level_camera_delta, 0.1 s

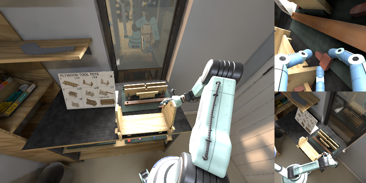R 219 661 477, -81 58 5, 58 81 -3, 40, tips 0 -28 146, 25 14 147, -24 14 147. Base. Camera 696, 0 72 70, 100 0 0

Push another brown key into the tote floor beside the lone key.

R500500500500500500493t500502500i496498499m503499500 B500500500
